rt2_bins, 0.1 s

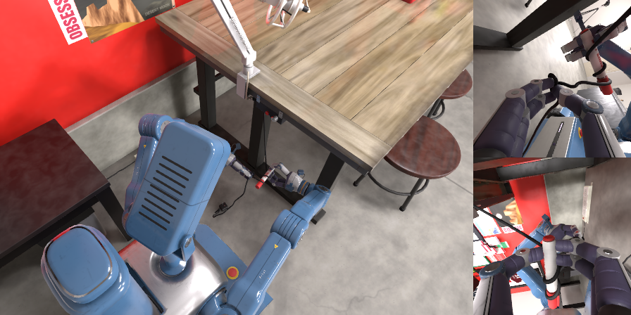R 607 83 395, -20 98 -5, -10 -8 -99, 11, tips 0 -17 131, 12 11 130, -12 10 130. L 555 149 335, 20 -91 -36, -36 -42 84, 0, tips 0 8 145, 12 -5 147, -12 0 146. Camera -26 -311 1491, 43 40 -81, 71 -70 3

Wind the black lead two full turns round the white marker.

0 128 128 128 131 129 127 255 128 128 128 128 128 128 128 128 128 128 124 125 124 121 132 254 128 128 128 128 128 128 128 128 128
